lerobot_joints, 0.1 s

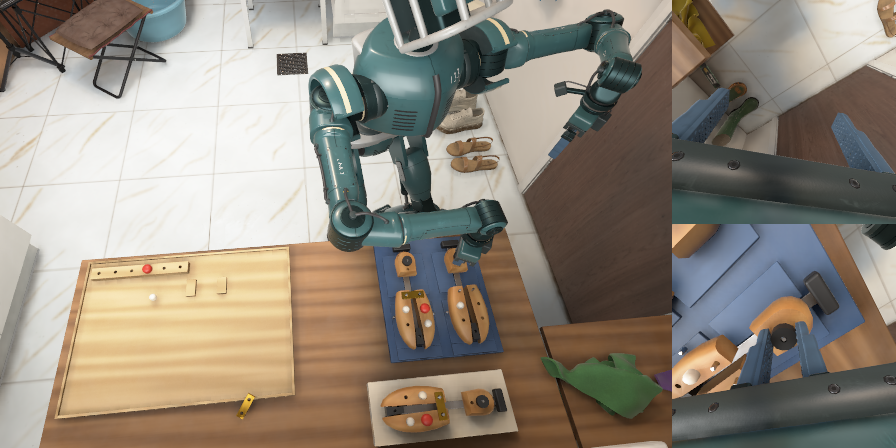R joints 88 21 -94 96 -92 86 -149, 441 -37 832, 0 0 -100, -70 71 0, 25. L joints 108 80 -84 127 -72 107 -107, 317 322 981, -1 0 -100, -39 92 0, 110. Torso joints 298. Base. Camera 653 -509 1756, -41 21 -89, 43 90 2
{"right_j1.pos": 88.4, "right_j2.pos": 20.8, "right_j3.pos": -94.1, "right_j4.pos": 96.1, "right_j5.pos": -91.8, "right_j6.pos": 85.8, "right_j7.pos": -149.2, "right_grip.pos": 23, "left_j1.pos": 107.5, "left_j2.pos": 79.5, "left_j3.pos": -83.9, "left_j4.pos": 127.2, "left_j5.pos": -72.4, "left_j6.pos": 106.5, "left_j7.pos": -106.6, "left_grip.pos": 100, "t1.pos": 298.4, "forward.pos": 0.0, "left.pos": 0.0, "turn_left.pos": 0.0}

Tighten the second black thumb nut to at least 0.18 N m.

{"right_j1.pos": 88.4, "right_j2.pos": 20.8, "right_j3.pos": -94.1, "right_j4.pos": 96.1, "right_j5.pos": -91.8, "right_j6.pos": 85.8, "right_j7.pos": -150.1, "right_grip.pos": 11, "left_j1.pos": 107.5, "left_j2.pos": 79.5, "left_j3.pos": -83.9, "left_j4.pos": 127.2, "left_j5.pos": -72.4, "left_j6.pos": 106.6, "left_j7.pos": -106.6, "left_grip.pos": 100, "t1.pos": 298.4, "forward.pos": 0.0, "left.pos": -0.1, "turn_left.pos": 0.0}
